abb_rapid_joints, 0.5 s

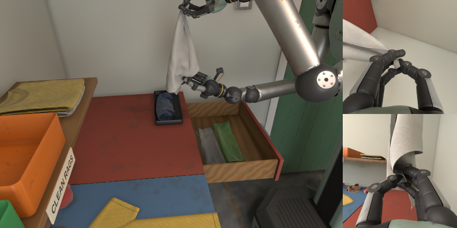R joints 2 -4 -10 91 6 22 76, 684 -137 1077, 90 5 43, -2 -99 16, 0, tips 0 -2 141, 23 -1 143, 0 12 148, -23 -2 143. L joints 68 6 -37 97 -57 -57 -84, 689 -119 1358, 80 -53 -28, 33 2 94, 0, tips 0 0 140, 23 2 142, 0 -15 149, -23 1 143. Torso joints 815. Base. Camera 814 790 1511, -6 -84 -54, -100 9 -3
T_ROB_R: MoveAbsJ [2.4,-3.8,-10.4,91.0,5.6,21.7,75.8], vmax, fine, tool0;
T_ROB_R: g_MoveTo 0.0;
T_ROB_R: Set_thumb [0.0,-2.4,141.5];
T_ROB_R: Set_index [23.0,-1.2,143.0];
T_ROB_R: Set_middle [0.0,12.2,147.6];
T_ROB_R: Set_ring [-23.0,-2.1,142.9];
T_ROB_L: MoveAbsJ [68.2,5.7,-36.9,97.4,-57.3,-56.9,-83.5], vmax, fine, tool0;
T_ROB_L: g_MoveTo 0.0;
T_ROB_L: Set_thumb [0.0,-0.1,140.4];
T_ROB_L: Set_index [23.0,2.3,142.5];
T_ROB_L: Set_middle [0.0,-15.2,148.6];
T_ROB_L: Set_ring [-23.0,1.4,142.6];
Set_torso [815.1];
Set_base [0.0,0.0,0.0];

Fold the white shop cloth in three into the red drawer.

T_ROB_R: MoveAbsJ [-0.8,-1.7,-10.3,98.2,7.1,11.7,70.9], vmax, fine, tool0;
T_ROB_R: Set_thumb [0.0,7.7,135.5];
T_ROB_R: Set_index [23.0,-0.7,142.3];
T_ROB_R: Set_middle [0.0,-2.2,142.2];
T_ROB_R: Set_ring [-23.0,-2.2,142.9];
T_ROB_L: MoveAbsJ [63.6,2.5,-30.2,99.9,-64.6,-61.5,-68.7], vmax, fine, tool0;
T_ROB_L: Set_thumb [0.0,-8.4,135.9];
T_ROB_L: Set_index [23.0,2.0,142.5];
T_ROB_L: Set_middle [0.0,2.0,142.2];
T_ROB_L: Set_ring [-23.0,1.1,142.6];
Set_base [0.1,0.1,0.0];
